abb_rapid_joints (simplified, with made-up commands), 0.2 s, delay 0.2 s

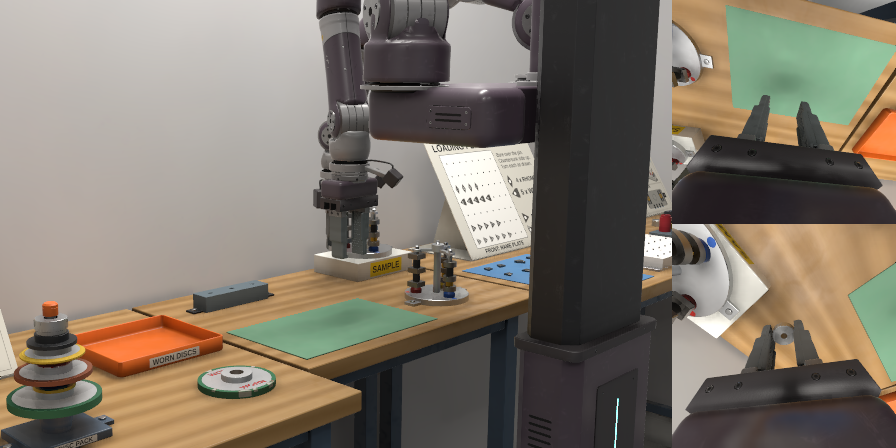R joints -17 59 37 65 0 19 -44, 461 -70 85, 1 0 -100, -88 48 -1, 29. L joints -25 44 38 116 0 -19 25, 264 95 129, 0 -1 -100, 0 100 -1, 39. Torso joints 948. Base. Camera -811 1201 446, 70 -70 -17, -71 -71 0
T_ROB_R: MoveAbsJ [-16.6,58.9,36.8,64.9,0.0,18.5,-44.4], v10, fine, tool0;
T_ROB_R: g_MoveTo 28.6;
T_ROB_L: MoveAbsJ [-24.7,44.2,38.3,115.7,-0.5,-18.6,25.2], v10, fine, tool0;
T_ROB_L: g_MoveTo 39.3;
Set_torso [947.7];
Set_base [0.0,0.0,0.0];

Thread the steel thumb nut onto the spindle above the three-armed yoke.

T_ROB_R: MoveAbsJ [-16.8,39.8,48.0,85.4,1.1,6.5,-63.6], v500, fine, tool0;
T_ROB_R: g_MoveTo 0.0;
T_ROB_L: MoveAbsJ [-24.7,44.2,38.3,115.7,-0.4,-18.6,25.1], v10, fine, tool0;
Set_base [0.1,0.0,0.0];
